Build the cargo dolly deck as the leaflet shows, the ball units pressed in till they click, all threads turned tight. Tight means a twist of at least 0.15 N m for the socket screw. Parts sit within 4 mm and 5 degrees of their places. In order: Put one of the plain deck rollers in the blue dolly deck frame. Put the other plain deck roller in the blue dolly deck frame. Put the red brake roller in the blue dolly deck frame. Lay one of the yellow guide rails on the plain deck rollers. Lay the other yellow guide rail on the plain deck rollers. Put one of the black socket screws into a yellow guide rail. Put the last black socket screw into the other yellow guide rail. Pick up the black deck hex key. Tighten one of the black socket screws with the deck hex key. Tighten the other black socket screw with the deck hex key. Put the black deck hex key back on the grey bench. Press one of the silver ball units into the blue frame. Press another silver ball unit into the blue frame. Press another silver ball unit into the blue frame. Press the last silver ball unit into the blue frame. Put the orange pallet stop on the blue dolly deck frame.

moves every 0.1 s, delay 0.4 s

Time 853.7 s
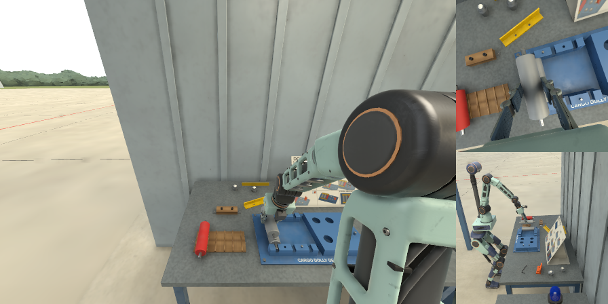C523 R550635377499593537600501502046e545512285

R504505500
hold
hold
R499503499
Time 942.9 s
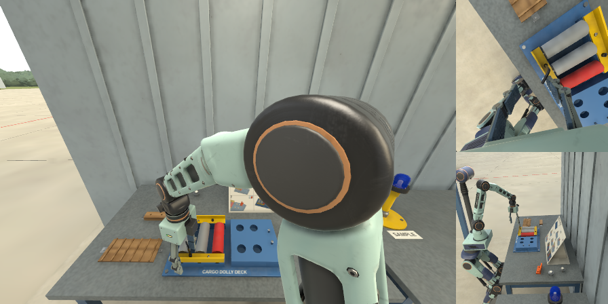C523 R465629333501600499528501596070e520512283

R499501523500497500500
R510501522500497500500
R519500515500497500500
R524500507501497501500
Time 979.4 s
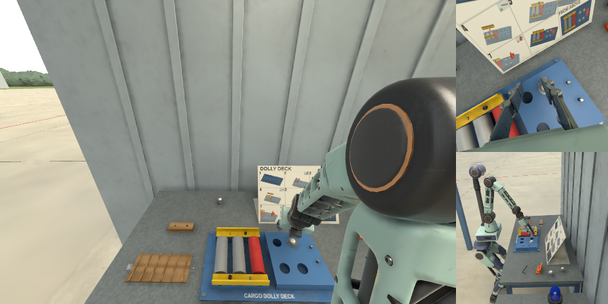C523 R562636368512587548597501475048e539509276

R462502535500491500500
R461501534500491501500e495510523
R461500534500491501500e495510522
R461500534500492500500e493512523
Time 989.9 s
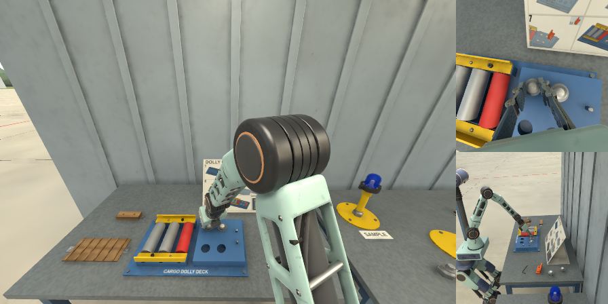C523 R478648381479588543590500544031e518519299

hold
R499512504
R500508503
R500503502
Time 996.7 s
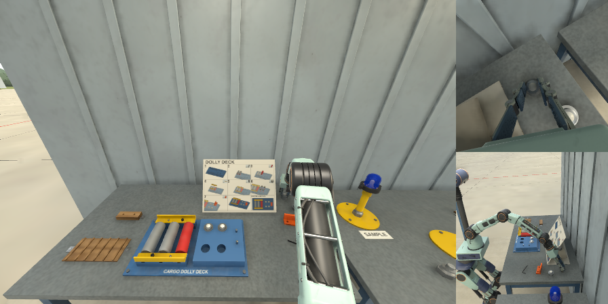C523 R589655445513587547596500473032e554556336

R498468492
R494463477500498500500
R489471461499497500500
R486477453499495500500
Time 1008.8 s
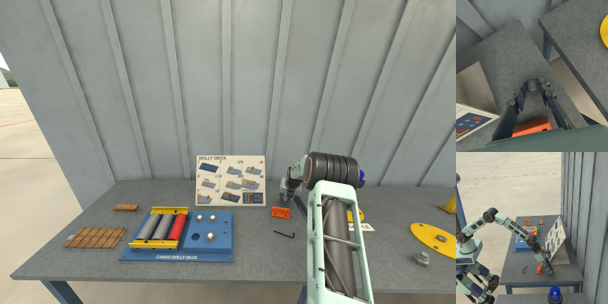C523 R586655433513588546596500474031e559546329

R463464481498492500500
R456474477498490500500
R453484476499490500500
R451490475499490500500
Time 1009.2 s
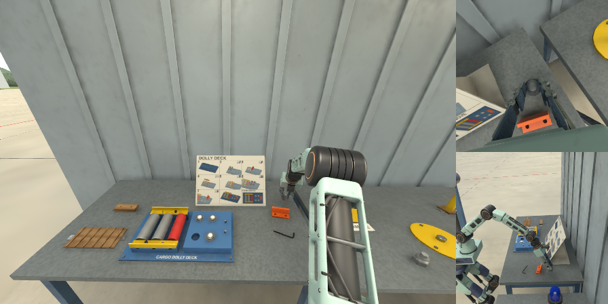C523 R583642432512588546597500475031e557539323

R450494474498490501500
R450495474498489501500
R450496474499489500500
R450498474499490500500
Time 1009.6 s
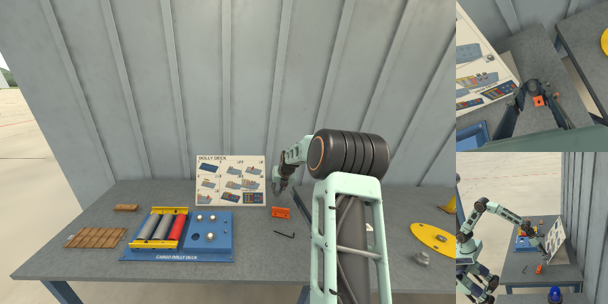C523 R566630422506589546599499488031e551527312

R450499473499490501500
R450499474499489501500
R451500474499489500500
R450500475500490500500
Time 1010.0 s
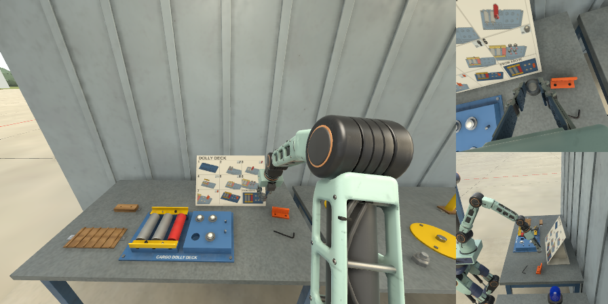C523 R544627411499589545600499504031e545520303

R449500474500490501500
R451501473500490501500
R452503474500489501500
R450504474500489501500
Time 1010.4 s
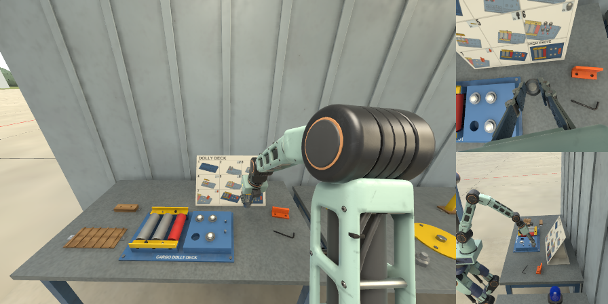C523 R522627399492590544598500520031e539516296

R451505475501490500500
R451507475501490500500
R451512474501489501500
R454517476501490501500
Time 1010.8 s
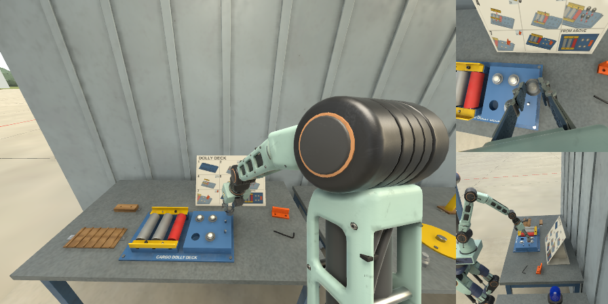C523 R500628387484589542594500535031e535513290

R462521480501494501500
R469521484500497501500
R482513490
hold
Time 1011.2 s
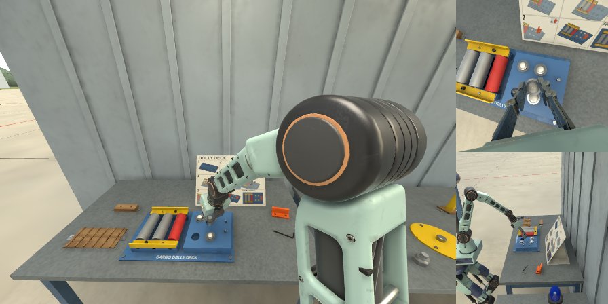C523 R478632376477588541587500549031e529513288

hold
hold
hold
hold
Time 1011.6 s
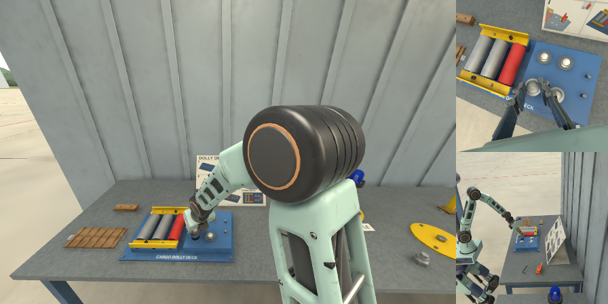C523 R465640368474588540584500554031e521515291

R500502501
R500504501501500500500
R500505501
R500505500
R500506500
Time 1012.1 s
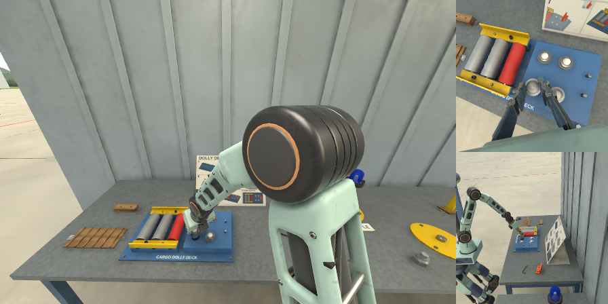C523 R465640368474588540584500554031e521515291

R500506500
R500507500
R500510500
R500514500
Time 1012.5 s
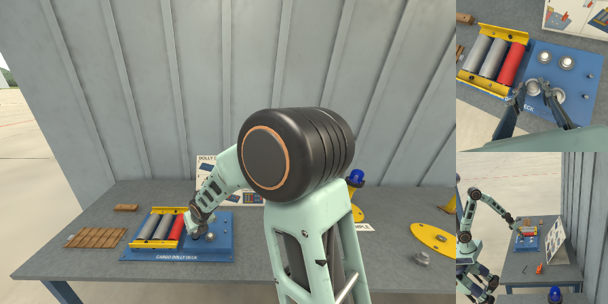C523 R465642369474588541584500554031e519516292

R500517502
R500510501
R499510502
R499513503
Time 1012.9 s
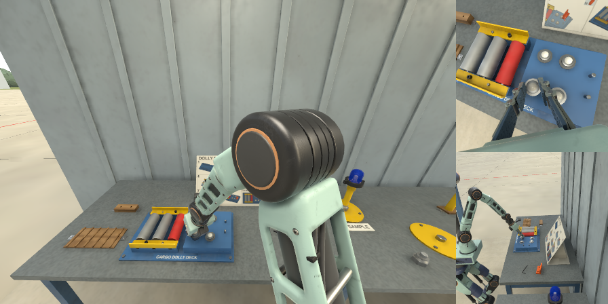C523 R465644369474587541584500555031e517517293

R498516504
R498516504
R498515504
R499510503
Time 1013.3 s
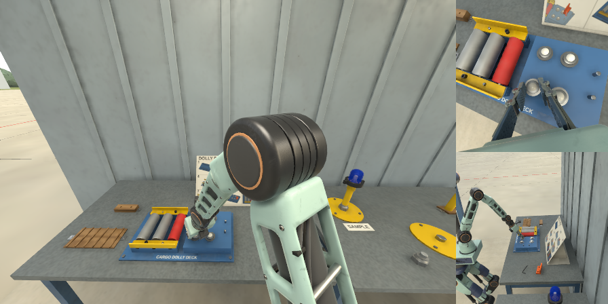C523 R464648370474587541584500554032e514518296

R500505502
R500501501
R501497500
R501496500
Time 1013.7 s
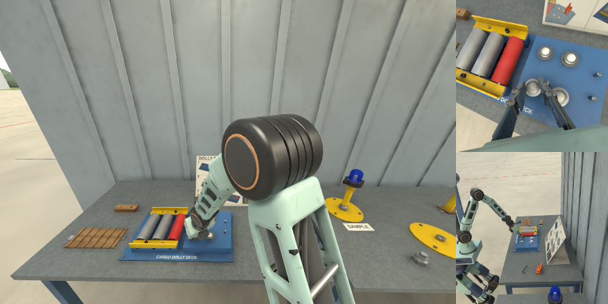C523 R464649370473587541583499555032e514519297

hold
hold
R501497500501501500512
hold
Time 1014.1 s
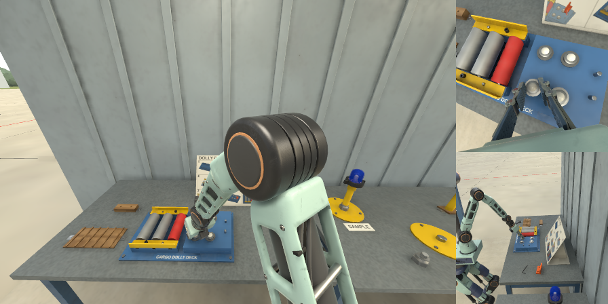C523 R465648369474588541584500555032e515518295

hold
R500500500
R500492498499500500540
R503478495499500500540
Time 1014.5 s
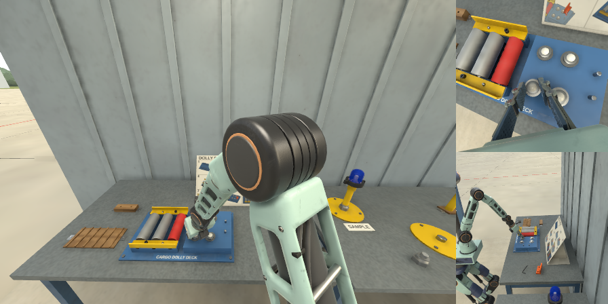C523 R465648369474587541584499554037e515518295

R514472498500501500540
R530476506500503499540
R542485515499506499537
R547496520498509500500
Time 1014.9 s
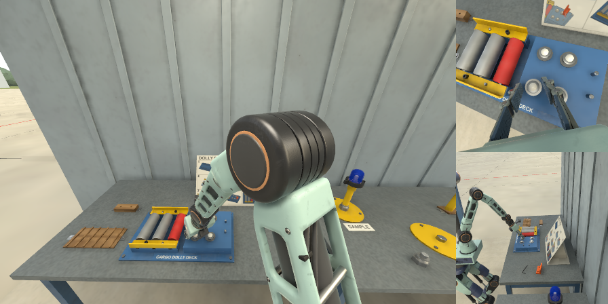C523 R465645368474588541584500554055e516517293

R549502523498511500500
R550504523498511500500
R550503522498511500500
R550502521498511499500
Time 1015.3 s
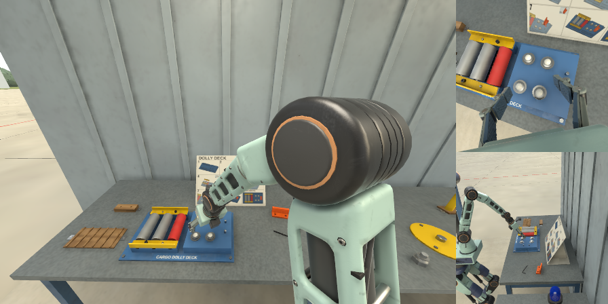C523 R479636372478588542588499548110e526513288

R551501521499512499500e515504509
R551501521499512499500e515504509
R551501521500511500500
R551502520500511500500
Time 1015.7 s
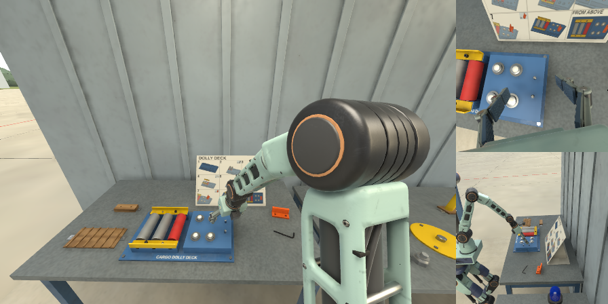C523 R501637382484589542594501533112e534514292

R551502520500511499500
R550503520500512499500
R550505520500512499500
R551507520500511499500
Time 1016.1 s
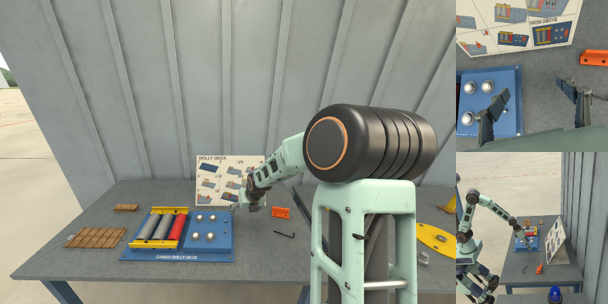C523 R524638392492590543599501516112e541516296

R551508521500511500500
R550510520501512500500
R547510519501510499500
R540509516501505499500
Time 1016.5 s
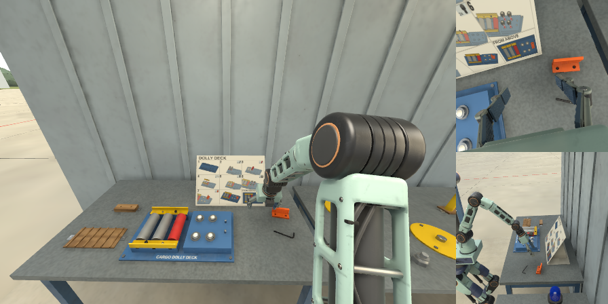C523 R546640401500590543600500499112e546519302

R529506511501503499500
R514503505
hold
hold
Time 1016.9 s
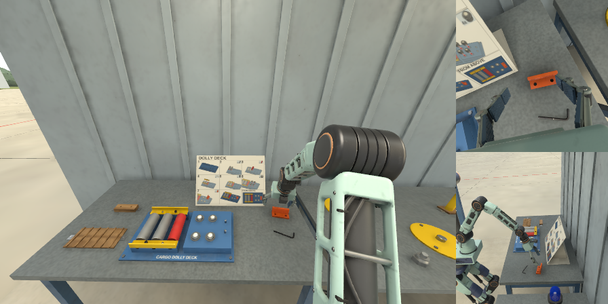C523 R567644410506590542599500484112e552525310

hold
hold
R501510501
R502521502500499500500
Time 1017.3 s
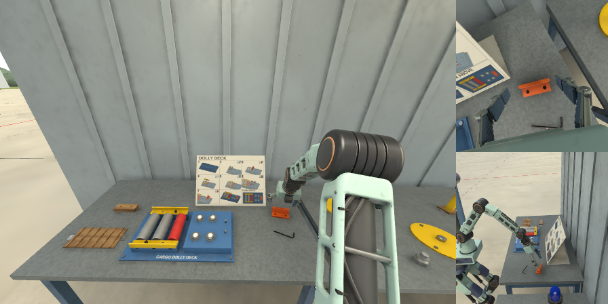C523 R573645412508590543598500482112e556528313

R502525503
R502523504
R501519504
R500515503
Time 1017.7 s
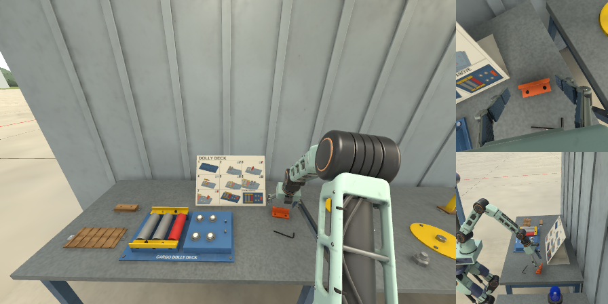C523 R573648412508590543598500482112e556529314

R500508502
hold
hold
R500500500500500500460
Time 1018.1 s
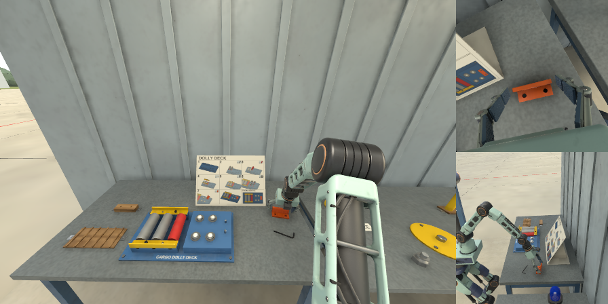C523 R573658414507590543599500483112e557534319

R500500500500500500460
R500500500500500500460
R500500500500500500460
R500500500500500500460
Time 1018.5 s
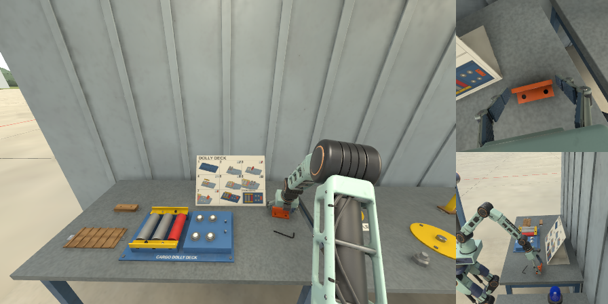C523 R573659414507590543599500483112e558536320

R500500500500500500490
R500500500500500500490
R500500500500500500490
hold
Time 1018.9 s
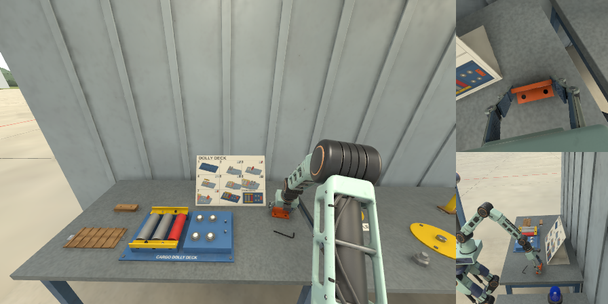C523 R573659414507590543599500483089e558536320

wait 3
R499484499
R495468498500498500500
R482463493497489499500
R469468488494479498500
R460473485493472498500
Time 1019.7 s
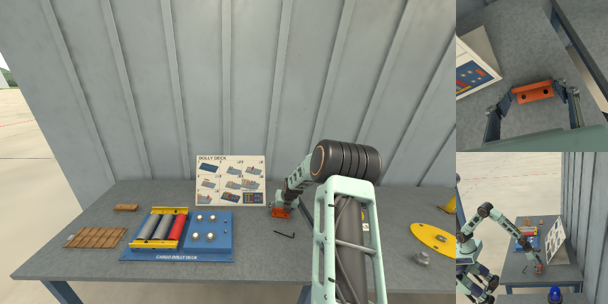C523 R573659414507590543599500483089e558536320

R455478483493468498500
R453484483493468499500
R451488482494468500500
R450492481496467501500
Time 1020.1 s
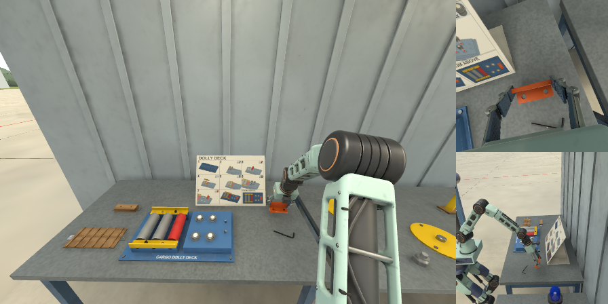C523 R566645411502592540600498499089e557528312

R450496480497467502500
R451499481498468503500
R450501481499467504500
R450502481501467505500
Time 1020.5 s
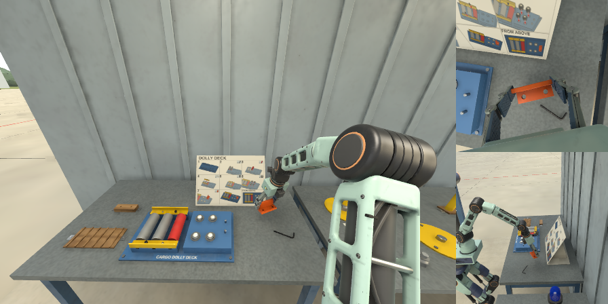C523 R546637403488595528589498545089e559525307

R451503482502469506500
R451505481502469507500
R452506481503470507500
R458505484503478506500
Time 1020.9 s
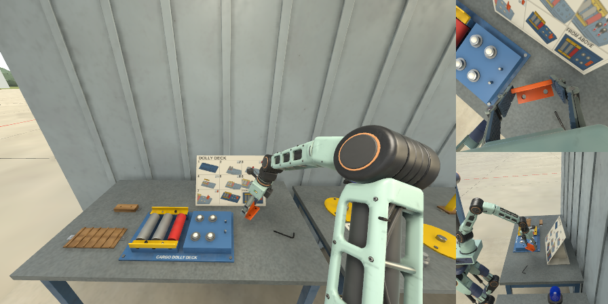C523 R524636394473595516556502583089e562527308

R466504487502488504500
R480503492501494502500
R494501497
hold
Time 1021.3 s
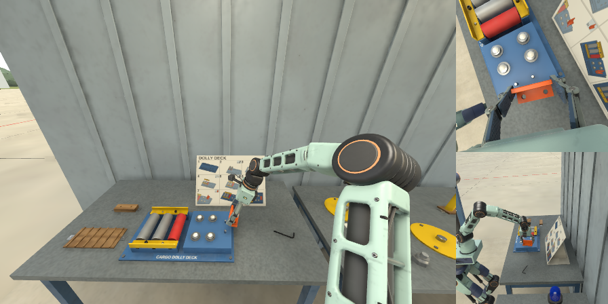C523 R503638386460592503511501599089e566533313

hold
R501502500
R501504500500501501500
R501504500
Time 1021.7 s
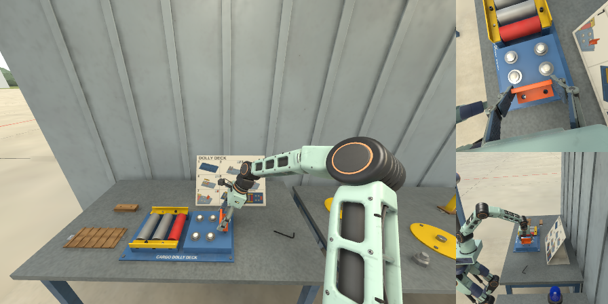C523 R494640382457590500499500600089e565535316

R502504500
R501504500
R500504500
R500505500
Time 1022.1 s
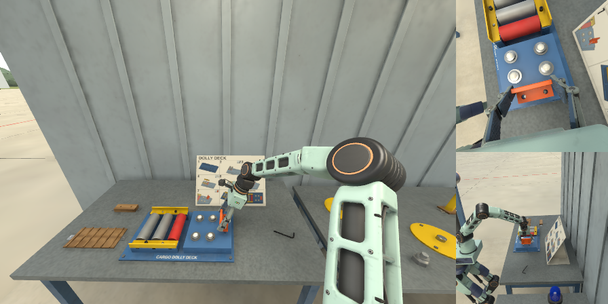C523 R494641382456590500500500600089e566535316

R501507500499500500500
R501509500
R500510500
hold
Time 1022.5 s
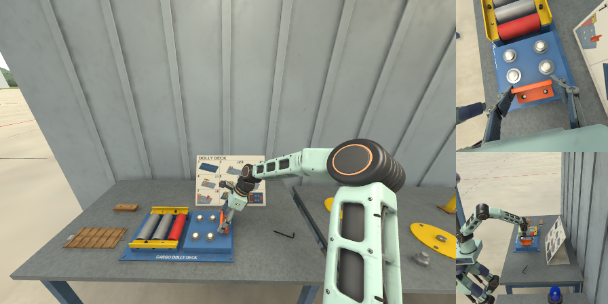C523 R494643382456590500500500600089e566536317

hold
R500500500
R500500500
R500500500500500500515
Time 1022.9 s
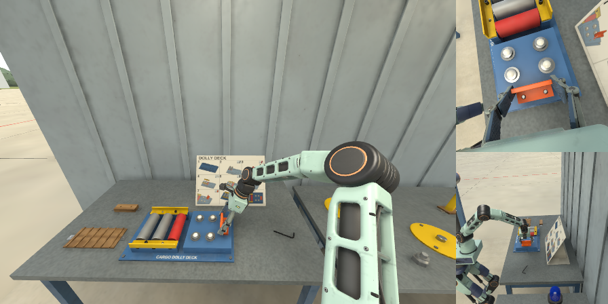C523 R494647382456590499500501600089e566538319

hold
hold
hold
R500498500
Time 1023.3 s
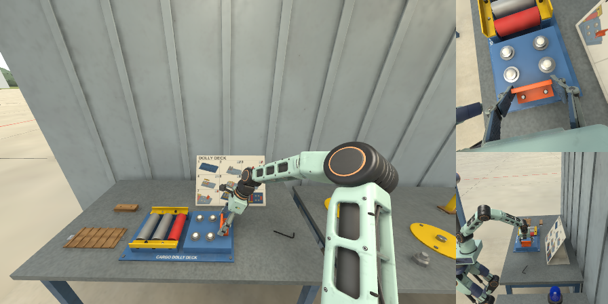C523 R494647382456590499500501600089e566538319

R503487500
R506474500e505490487
R507464498
R507460495
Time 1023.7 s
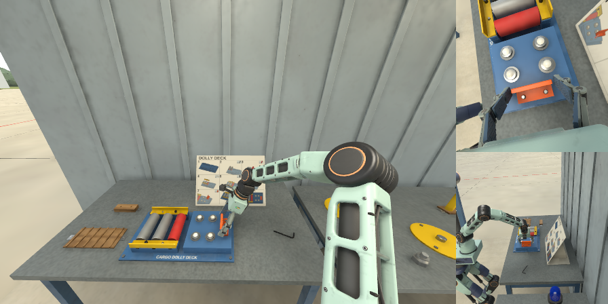C523 R494647382456590499500501600104e566538319

R504457486
R502457477
R503468470
R504481469
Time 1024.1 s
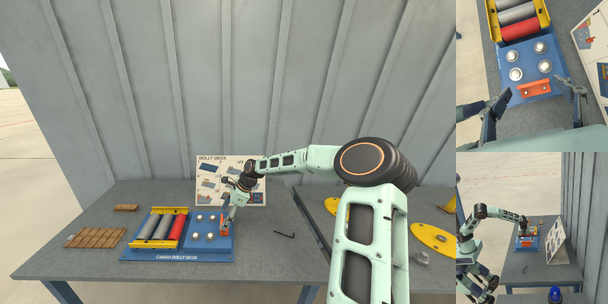C523 R497635381456590500500501600104e567534314

R503492481
R501498493
hold
hold
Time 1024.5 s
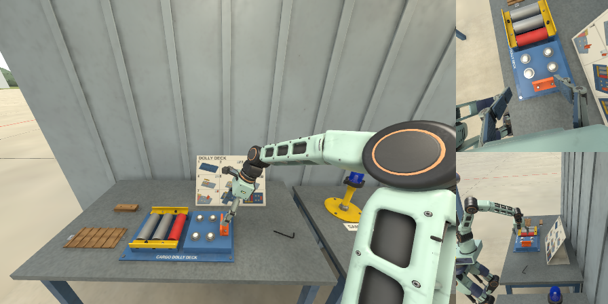C523 R498618371456590500500500600104e566523300

hold
hold
hold
hold
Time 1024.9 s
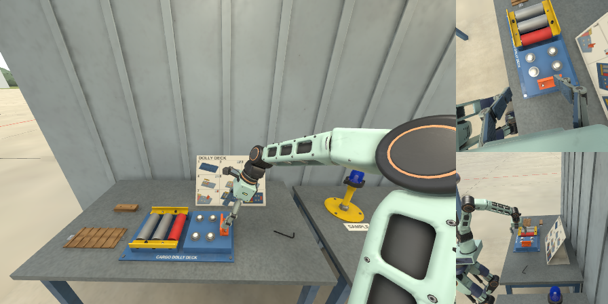C523 R499617368456590499500501600104e566521295

hold
hold
hold
hold
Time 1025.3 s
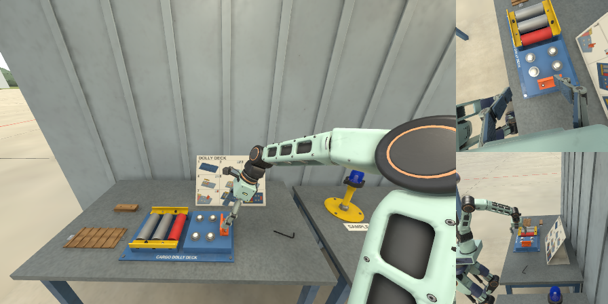C523 R499617368456590499500501600104e566521295

hold
hold
